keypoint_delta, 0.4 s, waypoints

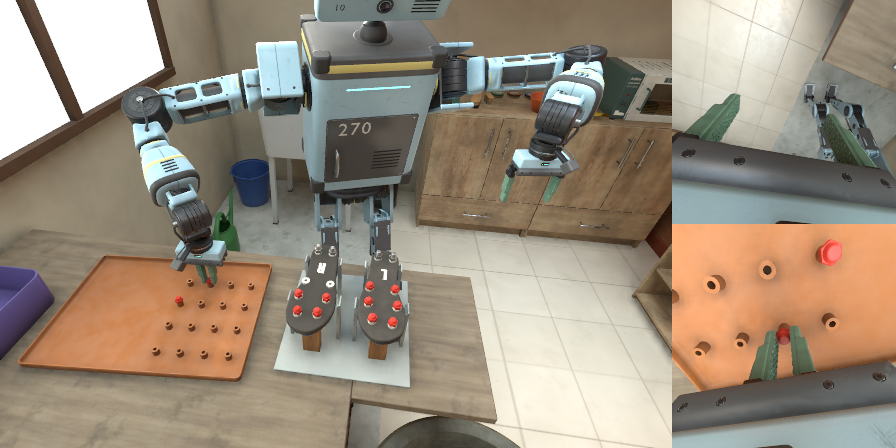R -332 732 686, -2 100 2, -100 -2 7, 16. L 489 520 779, 0 100 1, -100 0 0, 100. Base. Camera 768, 1 62 78, 100 -1 0

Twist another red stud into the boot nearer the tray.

R506468499486500499517501496 B500500500
